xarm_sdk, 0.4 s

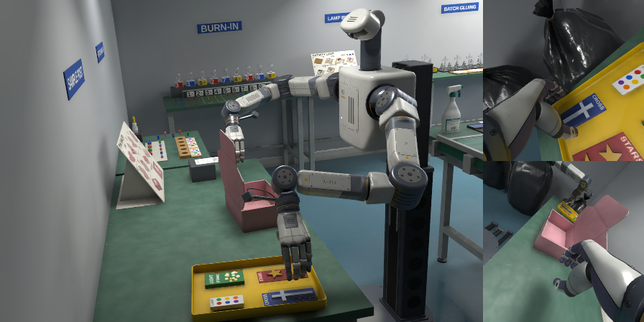R 496 -256 942, 2 18 -98, 9 98 18, 36, tips 15 22 124, 21 72 125, 4 72 125, -12 73 122, -27 75 109. L 527 538 894, 0 -1 -100, -11 -99 1, 75, tips 16 -1 125, 21 -91 125, 4 -92 125, -12 -92 122, -28 -92 108. Base. Camera 815 1592 1544, -16 -94 -31, -98 19 -7
right.set_servo_cartesian([496.3, -255.7, 941.6, 169.8, 0.1, 174.5])
right.set_gripper_position(315)
right.move_thumb(15.5, 21.6, 123.8)
right.move_index(21.1, 72.0, 125.1)
right.move_middle(3.8, 72.3, 125.1)
right.move_ring(-12.4, 72.8, 121.6)
right.move_little(-27.1, 74.9, 109.3)
left.set_servo_cartesian([527.3, 537.9, 893.8, 179.5, 0.2, -6.5])
left.set_gripper_position(665)
left.move_thumb(15.5, -1.4, 124.6)
left.move_index(21.3, -91.0, 125.3)
left.move_middle(4.2, -91.9, 125.3)
left.move_ring(-12.1, -92.5, 121.8)
left.move_little(-27.9, -91.9, 107.8)
base.move(0.0, 0.0, 0.0)

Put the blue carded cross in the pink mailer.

right.set_servo_cartesian([496.2, -255.4, 941.6, 169.8, 0.1, 174.5])
right.set_gripper_position(313)
right.move_thumb(15.6, 21.4, 123.8)
right.move_index(21.0, 71.5, 125.1)
right.move_ring(-12.4, 73.7, 121.6)
right.move_little(-27.2, 74.8, 109.3)
left.set_servo_cartesian([525.2, 544.9, 823.8, 179.5, 0.2, -6.0])
left.set_gripper_position(609)
left.move_thumb(15.3, -4.5, 124.6)
left.move_index(21.3, -88.5, 125.3)
left.move_middle(4.0, -88.5, 125.3)
left.move_ring(-12.1, -89.5, 121.8)
left.move_little(-27.9, -90.7, 108.1)
